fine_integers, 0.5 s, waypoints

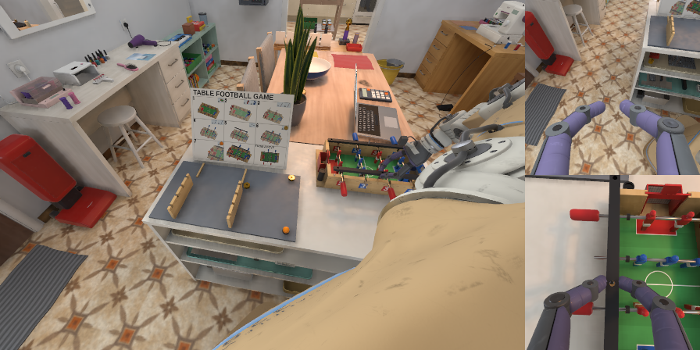R 183 -700 113, 37 34 -87, 66 -75 -1, 9, tips 0 -13 145, 0 12 146. L 407 381 216, 63 -44 -64, -57 -82 0, 17, tips 0 17 146, 0 -17 146. Base. Head -40 48. Camera 76 -52 655, 51 -43 -74, -64 -77 0
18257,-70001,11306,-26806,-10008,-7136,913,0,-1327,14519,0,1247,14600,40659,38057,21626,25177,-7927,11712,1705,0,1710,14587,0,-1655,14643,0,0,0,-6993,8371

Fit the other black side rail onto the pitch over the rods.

18377,-69935,10997,-26964,-9902,-7046,0,0,1205,13127,0,-2459,12197,40653,38058,21627,25167,-7919,11725,1743,0,1727,14594,0,-1683,14652,-9,-11,-2,-6989,8371
